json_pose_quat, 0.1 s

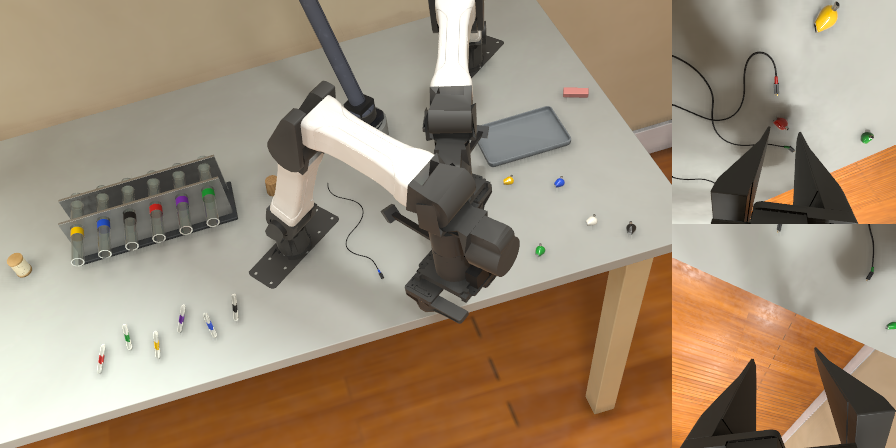R 398 -297 123, 6 0 -100, 2 100 0, 75. L 314 -77 36, 9 -10 -99, 99 8 8, 35. Camera 829 -808 1126, -50 40 -77, 76 62 -17
{"right": {"position": [0.398, -0.297, 0.123], "rotation": [0.030, 0.011, 1.000, 0.000], "gripper": 0.075}, "left": {"position": [0.314, -0.077, 0.036], "rotation": [0.064, 0.677, 0.733, -0.006], "gripper": 0.035}}

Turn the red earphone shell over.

{"left": {"position": [0.315, -0.078, 0.036], "rotation": [0.065, 0.678, 0.732, -0.007]}}
